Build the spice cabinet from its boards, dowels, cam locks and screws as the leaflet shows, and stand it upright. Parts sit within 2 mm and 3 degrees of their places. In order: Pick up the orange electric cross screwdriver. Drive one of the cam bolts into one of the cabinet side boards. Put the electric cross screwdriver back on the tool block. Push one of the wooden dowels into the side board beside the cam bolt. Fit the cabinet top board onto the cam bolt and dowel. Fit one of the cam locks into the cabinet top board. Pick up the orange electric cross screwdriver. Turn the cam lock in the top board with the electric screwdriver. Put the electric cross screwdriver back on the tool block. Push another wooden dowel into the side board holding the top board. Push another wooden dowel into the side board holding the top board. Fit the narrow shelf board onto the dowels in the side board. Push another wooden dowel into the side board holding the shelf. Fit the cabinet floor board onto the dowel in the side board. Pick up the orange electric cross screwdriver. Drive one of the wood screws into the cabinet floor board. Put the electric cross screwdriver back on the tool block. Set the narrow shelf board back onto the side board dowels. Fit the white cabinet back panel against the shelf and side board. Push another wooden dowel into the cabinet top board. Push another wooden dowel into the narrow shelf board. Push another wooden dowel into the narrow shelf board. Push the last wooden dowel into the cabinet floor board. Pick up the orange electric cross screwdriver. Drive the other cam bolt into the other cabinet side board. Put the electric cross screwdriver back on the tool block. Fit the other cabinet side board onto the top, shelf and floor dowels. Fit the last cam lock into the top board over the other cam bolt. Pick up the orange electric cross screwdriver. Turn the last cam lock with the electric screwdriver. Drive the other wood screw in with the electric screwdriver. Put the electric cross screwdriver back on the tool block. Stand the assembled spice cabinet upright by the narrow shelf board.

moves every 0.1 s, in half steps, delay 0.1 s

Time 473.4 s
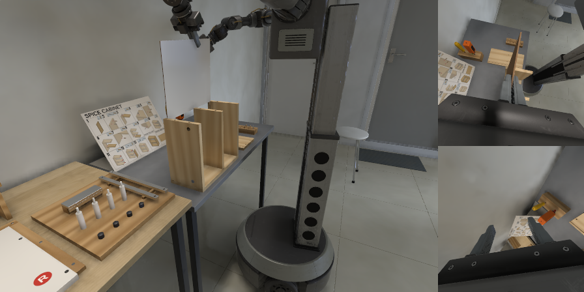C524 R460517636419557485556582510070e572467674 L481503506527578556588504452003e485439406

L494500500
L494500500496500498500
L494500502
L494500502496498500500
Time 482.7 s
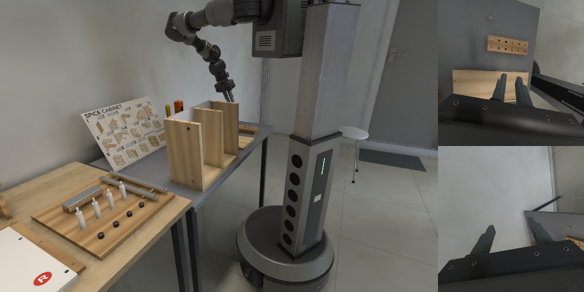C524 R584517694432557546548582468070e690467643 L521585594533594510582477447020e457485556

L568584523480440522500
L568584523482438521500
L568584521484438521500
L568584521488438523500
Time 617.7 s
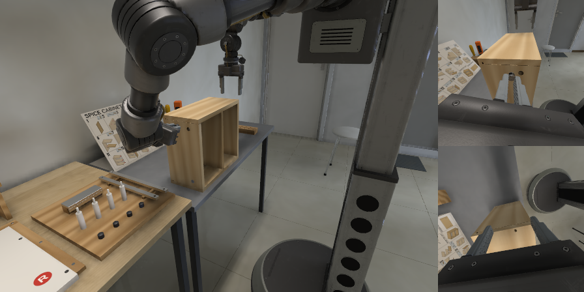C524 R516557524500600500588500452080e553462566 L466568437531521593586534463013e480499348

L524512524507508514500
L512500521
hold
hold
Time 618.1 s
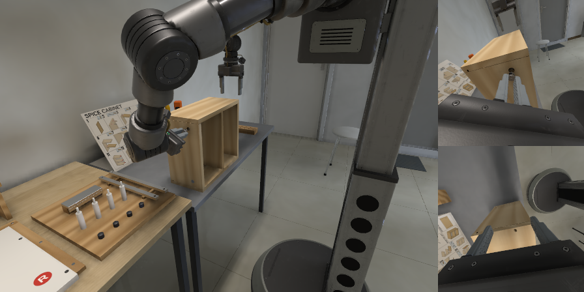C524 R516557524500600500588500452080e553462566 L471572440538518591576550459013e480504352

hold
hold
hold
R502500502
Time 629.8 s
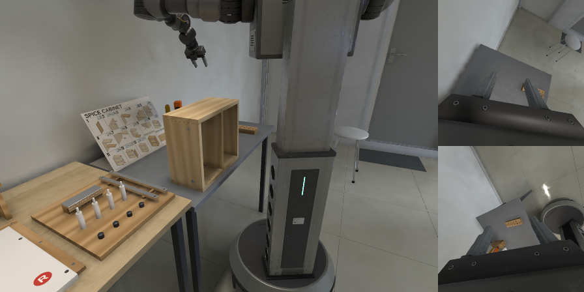C524 R630517615470591529566542438080e706445570 L473535625524579556595492469065e427463534

L431578443463488509500
L429576443463486511500
L431578441463486511500
L429578443463486511500e512520529
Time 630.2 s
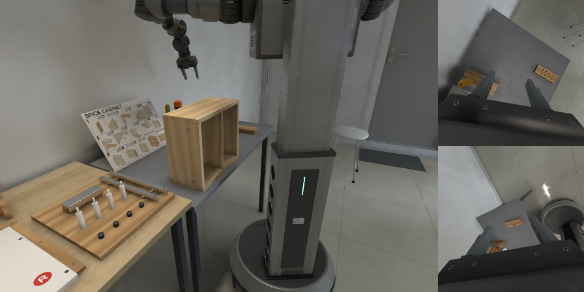C524 R630517615469591529566542438080e706445570 L459552613515593534598492480066e428463536

L429578441463486513500e512524531
L431574443463488515500e517526539
L436570445467488515500e517532537
L459552465479492510500e514532525
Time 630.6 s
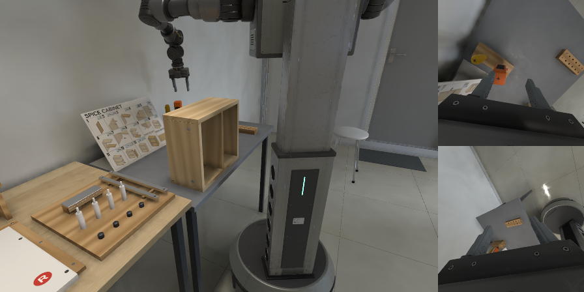C524 R630517615469591529566542438080e706444570 L444568601505599509600496491066e431468542

L483534485e507524515
Le502512506
L502504500
hold
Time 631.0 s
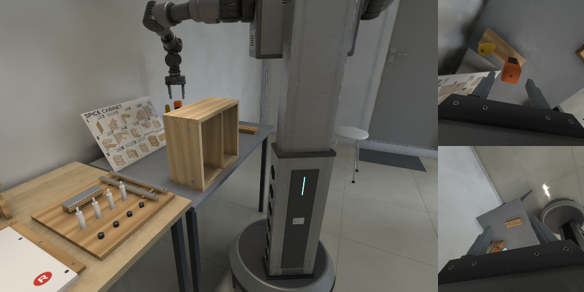C524 R630517615470591529566542438080e706444570 L438576596500600500600500495066e433473546

hold
hold
hold
L498500500
L498500502
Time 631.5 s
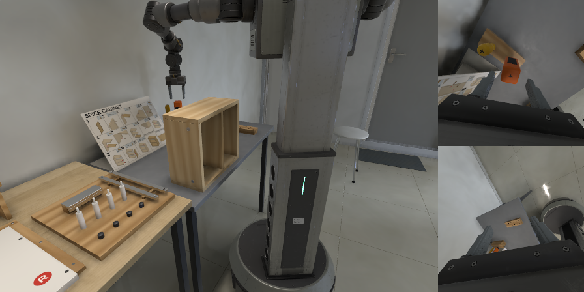C524 R630517615469591529566542438080e706444570 L439576597500600500600500495066e433473546

hold
L500498500
hold
hold
L500528500
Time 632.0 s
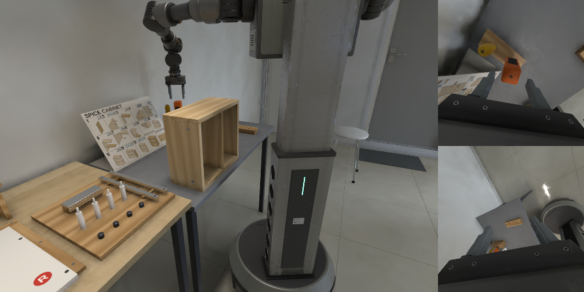C524 R630517615469591529566542438080e706444570 L438576597500600500600500495066e433473546

L500554498
L500570498500502500500
L500568500
L500566498
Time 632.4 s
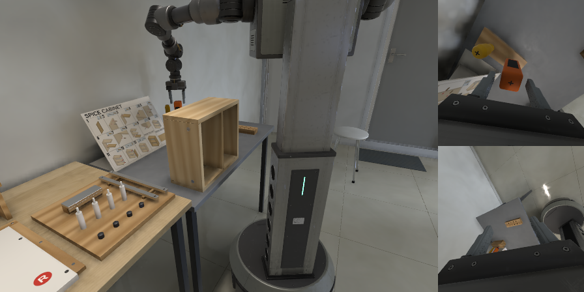C524 R630517615469591529566542438080e706444570 L438585597500600500600500495066e435478548

L500562498
L500538498502502500500
hold
L500500500
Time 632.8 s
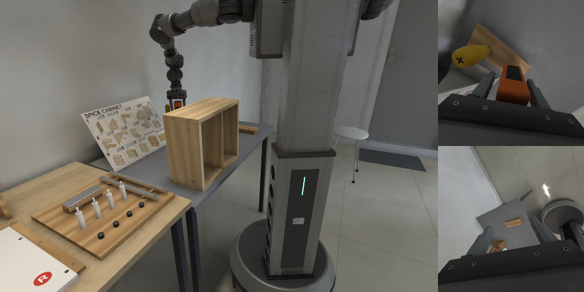C524 R630517615470591529566542438080e706444570 L438597596501600500600499494066e438485551

L502500500500500500460
L500500500500500500460
L500500500500500500460
L500500500500500500460
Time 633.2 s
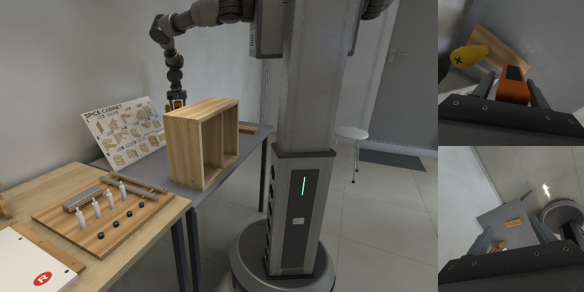C524 R630517615469591529566542438080e706444570 L438597596501600500600499493063e438485551

L500498498500500500460
L500498498500500500490
L500494500500500500490
L500472500500500500490
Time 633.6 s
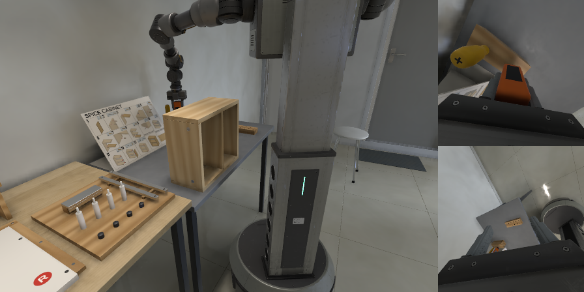C524 R630517615470591529566542438080e706444570 L438597596501600501600499493042e437485550

L500448500
L500434500
L502432498
L500432498
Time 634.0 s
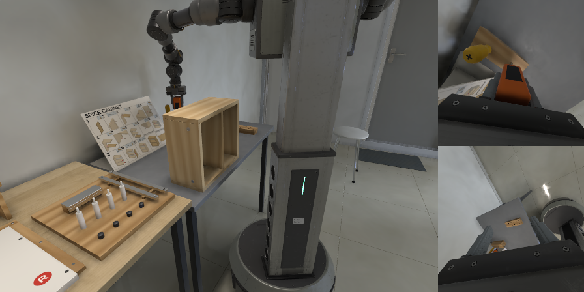C524 R630517616470591529566542438080e706444570 L438589596501600501600499493042e435480548

L500436500
L500458502e496472494
hold
L502498500
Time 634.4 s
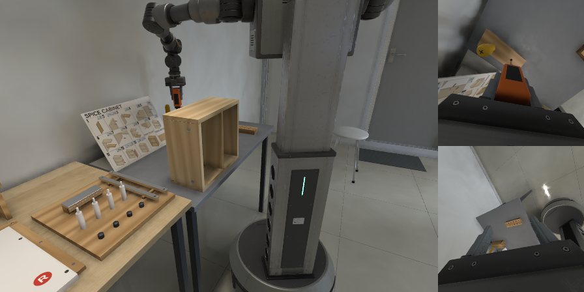C524 R630517615470591529566542438080e706444570 L438577596501600501600499493042e432474545

hold
hold
hold
hold
L502496498
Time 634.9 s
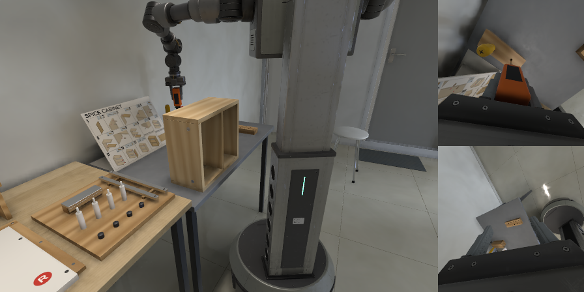C524 R630517615470591529566542438080e706444570 L438577596501600500600499493042e433473545

hold
hold
hold
L500452500
L500406500
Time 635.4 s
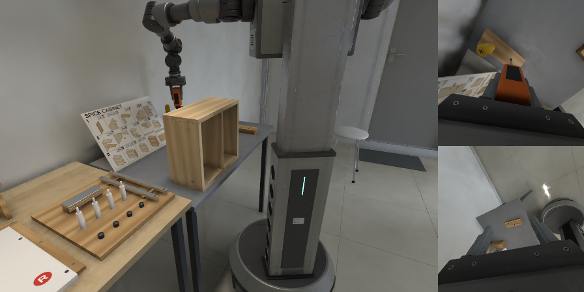C524 R630517615470591529566542438080e706444570 L438577596501600500600499493042e433473545

L502380500
L502390496
L502428498
L500472500
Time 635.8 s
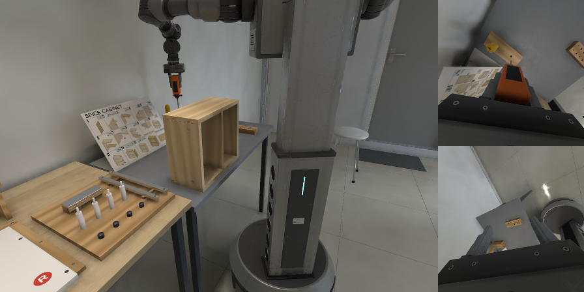C524 R630517615469591529566542438080e706444570 L438557596501600501600499493042e430464540

hold
hold
hold
hold
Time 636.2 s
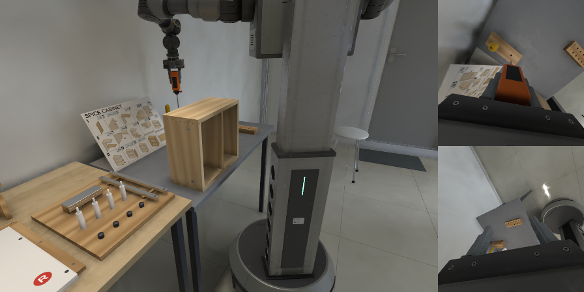C524 R630517616470591529566542438080e706444570 L438554596501600500600499493042e430463540

L504494498
hold
hold
hold
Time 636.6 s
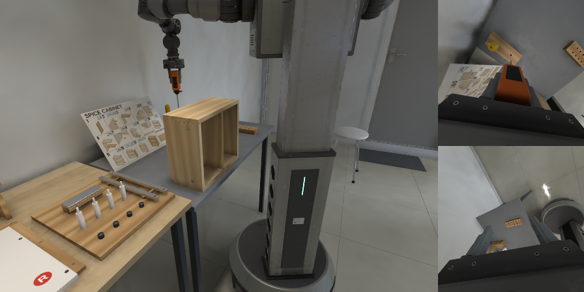C524 R630517615469591529566542438080e706444570 L439553596501600501600499493042e430463539

B499500503
B496500511
B492500523
R498498496 L498496494 B487500535
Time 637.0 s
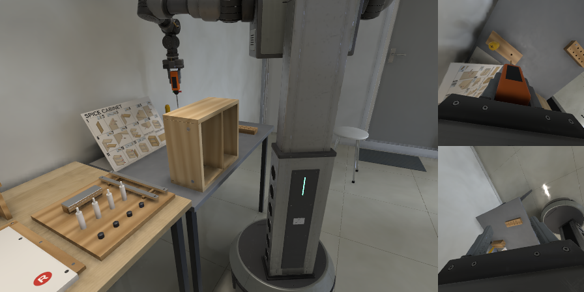C524 R629517616469591528567542439080e705444571 L437553594501600500600499494042e429463537

B483499546
R496496494 L495498492 B479499556
L497498492500498500500 B477499564
R500498496 B474498569
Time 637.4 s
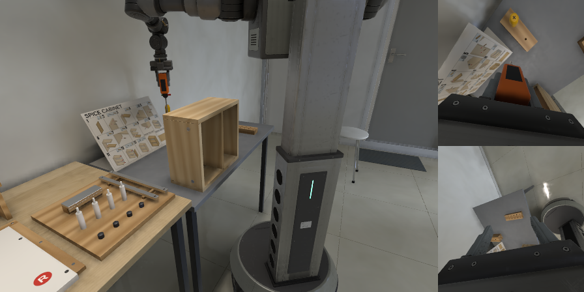C524 R611517614466591524574542448080e693444580 L424553568501600500600499507042e424463510

B472498575
B471498578
R502498498 L502496496 B471498579
B471498579
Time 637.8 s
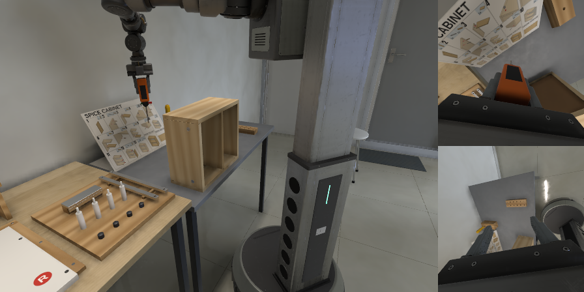C524 R583517606461591516584542465080e671444590 L411554520501600500596499529042e423463464

L502496498 B472498576
B474498571
B476498565
L502496506 B479498557
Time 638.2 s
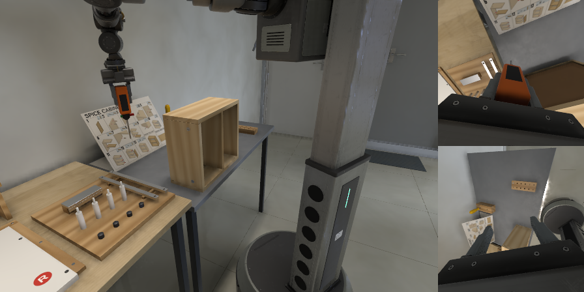C524 R557517591459591507590542485080e646444596 L409554469501600501586499550042e433463417

R504500502 B483499546
B487499536
L500496506 B491499525
R502502506 B495499514
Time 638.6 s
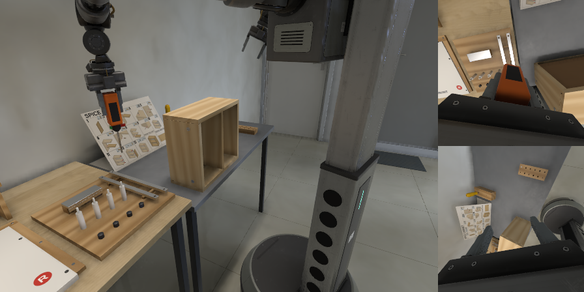C524 R543517579458591501591542498080e630444597 L413553437500600501578499562042e444463390

R504502506 L501498508
hold
hold
R500500500
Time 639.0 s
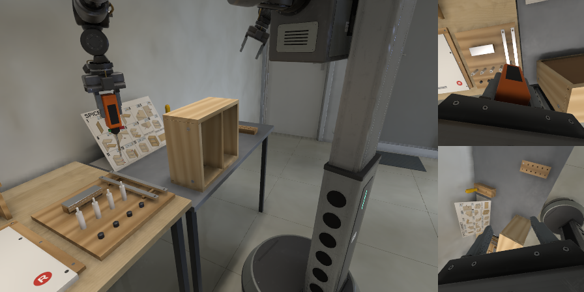C524 R541517578458591500591542500080e628444597 L414553433500600501577499564042e447463386

hold
hold
hold
hold
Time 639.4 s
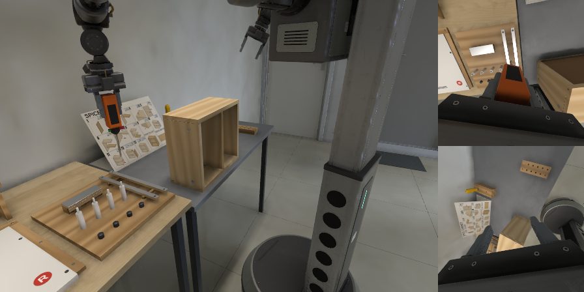C524 R541517578458591500591542500080e627444597 L414554432500600500577499564042e447463386

R500504496500502498500 L498500504502500498500 B500500500
R485526467495508492500 L475510512517496491500
R469550434493516485500 L451524520533490481500
R457562413492520481500 L447536514540488477500
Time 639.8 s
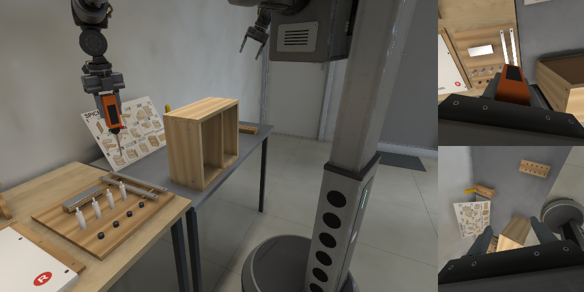C524 R540519576460592500592540498080e624444597 L413554434503600505576495564042e446464386

R453562411494522480500 L464542501540488475500
R457564413494522480500e367512462 L503540482542488475500
R465564414494522480500 L541532465542488475500
R469560414494522480500 L563526455540490475500
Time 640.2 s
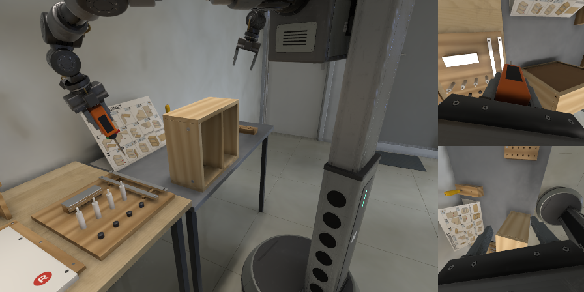C524 R532531560472596500595528484080e597447591 L405562435517594530568467565042e446472386

R467560412494522480500 L565522455540490473500
R461562415496524480500 L563522457540490469500
R457564415496524480500 L563522457540492467500
R460562417498522480500 L567516457540492469500
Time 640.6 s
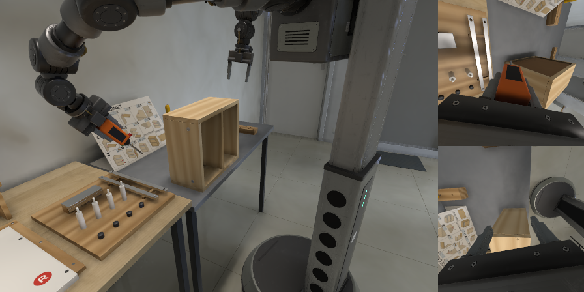C524 R523545540488599500593512465080e572454579 L419568426532574559552434554042e452480372

R466556420499520482500e416540418 L571506458538492469500
R482534447499514490500 L569498461534494471500
R496510480 L560496465530496476500
R504502502500500500500 L556498472528498478500
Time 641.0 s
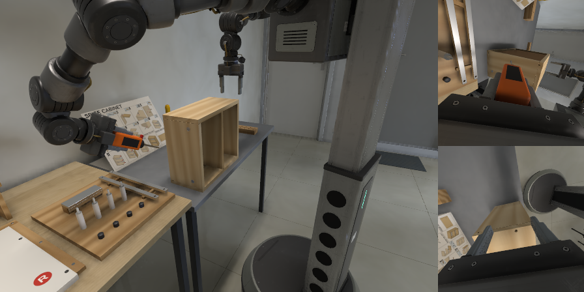C524 R516556524500600500588500452080e555462564 L431571418542548577533413536042e459487363

L554498476526498476500
R500500504 L552500472526498476500
L556502466530498474500e541560479
L563502459534498471500
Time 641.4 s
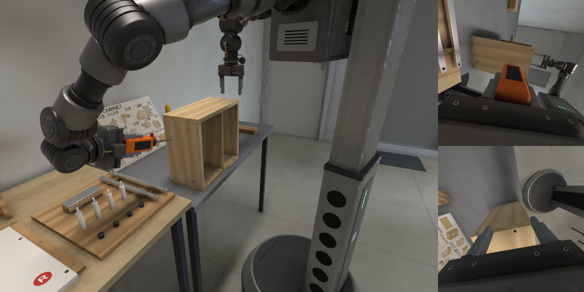C524 R516557525500600500588500452080e555462564 L442571412547525585517403519042e465497358

L562500469528498474500
L542498499517500485500
L524496520
L508498519
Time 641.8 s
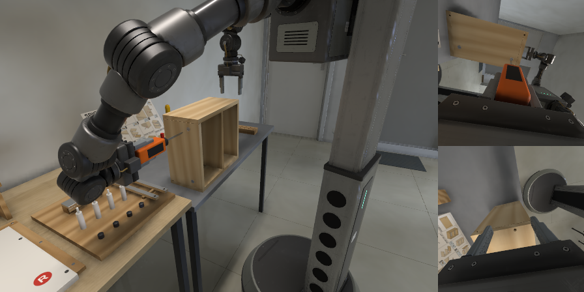C524 R516556524500600500588500452080e555462564 L453571406547500588500400500042e472507355

L501498508
hold
hold
hold
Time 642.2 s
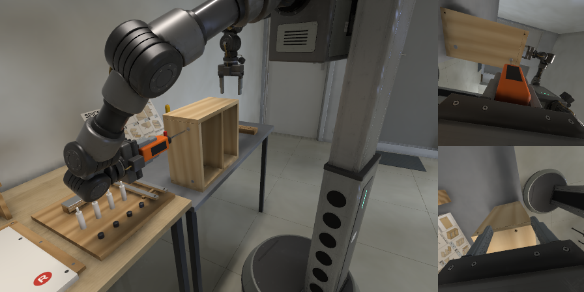C524 R516557525500600500588500452080e555462564 L454571409548500588500400500042e472507355

R500530498
R498554494500500502500 L502498504
R495544492 L507498512
R495514492 L511498519
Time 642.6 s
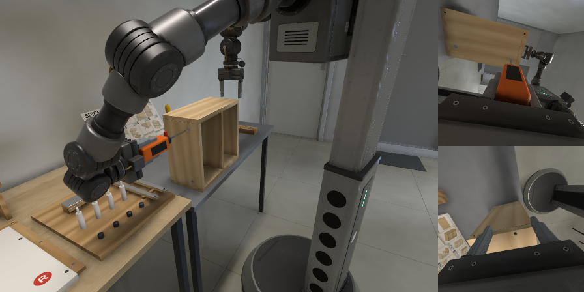C524 R516562524500600500588500452080e554467563 L455571409548500588500400500042e472507355

R498500494 L513498519
L513498517
L511498515
L511498519
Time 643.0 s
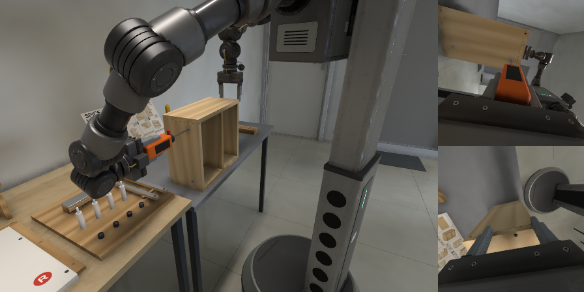C524 R515564523499600500588501452080e553468562 L456571412548500588500400500042e473507354

L511498519
L514498523
L514498523
L511498519502500500500
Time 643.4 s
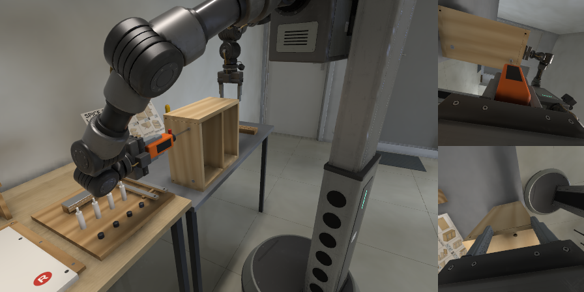C524 R515564524500600501588501453080e553468562 L457571414548500588500400500042e473506354

hold
hold
L509498517
L509498517502500502500
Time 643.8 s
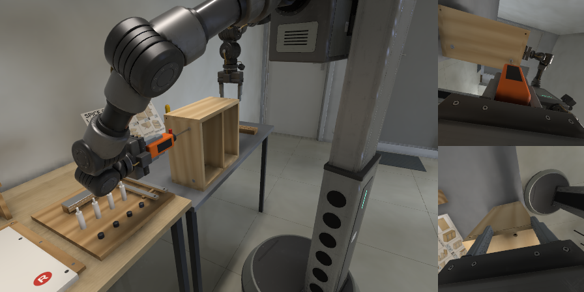C524 R515564524500600502588501453080e553468562 L457571414548500588499400501042e473507354

hold
hold
R500488496 L500498500
R502474502 L488498479
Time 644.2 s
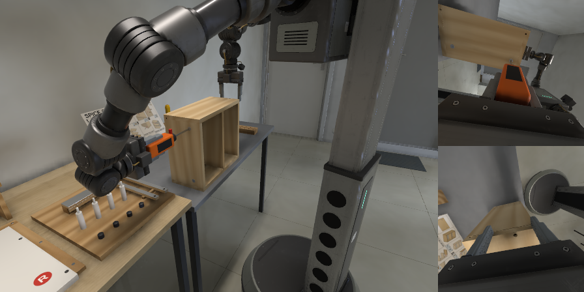C524 R515564524500600502588501453080e553468562 L458571414547500588499400501042e473506354

R505452508 L477498456
R509442509 L472498444
R506460506 L481498461
hold
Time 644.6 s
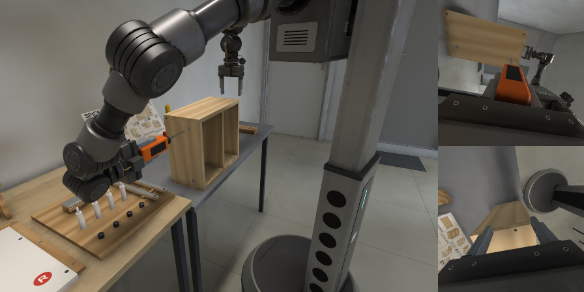C524 R516556525499600500588501453080e556462565 L453571407548500588500400500042e472508356

hold
hold
R502500502
hold
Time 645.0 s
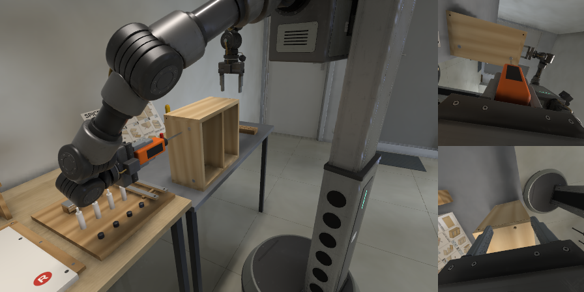C524 R516554525499600500588501452080e556461565 L452571405548500588500400500042e472508356

L500500498
L500500498
hold
hold
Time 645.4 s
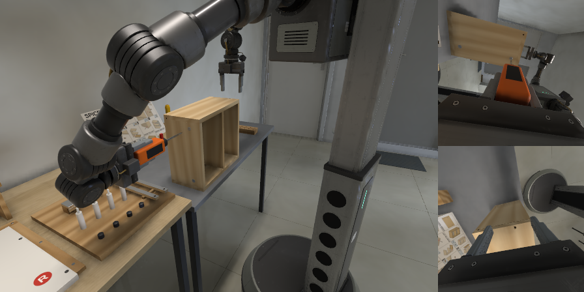C524 R516554525499600500588501452080e556461565 L452571404548500588500400500042e472509356

hold
hold
R503474534501492518500 L497454512
R501446568503482536500 L492414531
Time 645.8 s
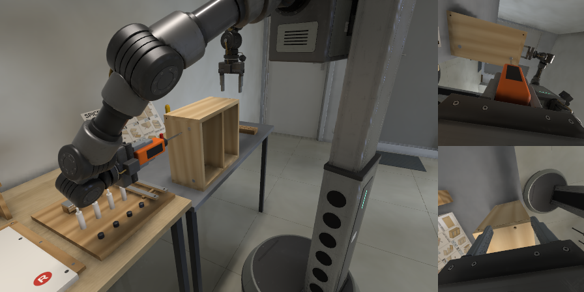C524 R516554525499600500588501452080e556461565 L452571405548500588500400500042e472509356

R505432588501478544500e605454590 L488402555
R509432590503476544500 L488416579
R509432586505478544500 L481434592
R502432582507478544500 L473448596500498500500
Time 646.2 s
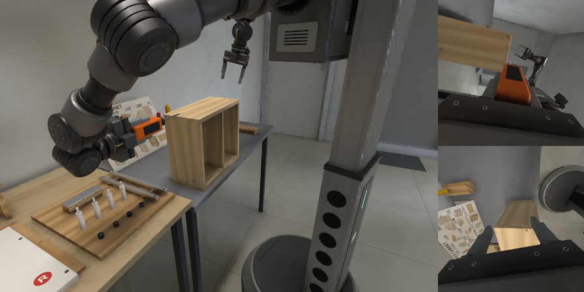C524 R517542541472596500590526466080e575453582 L450555415548500588500400500042e471497351

R500438574509482541500 L471460590492490501500
R499442568511484537500 L472466582484482501500
R505442568511484535500 L474466582478476502500
R508436574511484539500 L473460590476472502500
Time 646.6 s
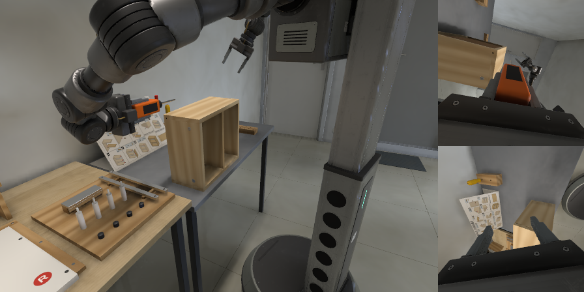C524 R517529557445584500582554480080e601454594 L444546434542506590500400506042e472497350

R506430582513484545500 L467458599474470502500
R506430584515484545500e627534514 L466458601474468502500
R505442572515488537500e605530506 L462456603474466502500
R503468538508494519500 L463456599476466502500
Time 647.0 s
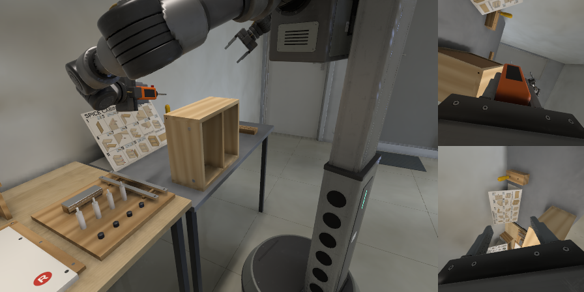C524 R518515573423564500564576495080e627460600 L438539453523524594499403525042e474500349

L461456597476466502500
L463456595476466502500
L463452593478466502500
L467446593478464504500
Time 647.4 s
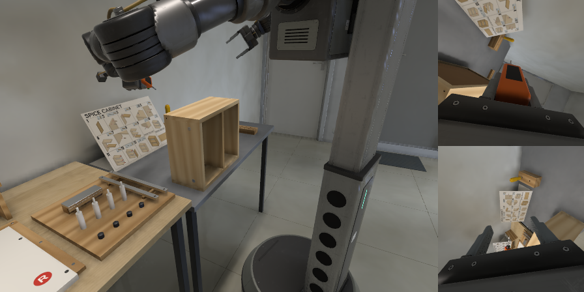C524 R518511578418558500558582500080e634462600 L431530474501541591492409541042e467501359

L469440593478464504500
L469438591480464504500
L476446574484472503500
L487468541492484503500
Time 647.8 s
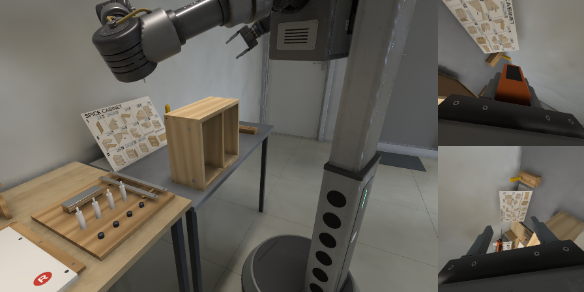C524 R518511578418558500558582500080e634462600 L424520492478555581482416552042e455503381

hold
hold
L502496496
hold
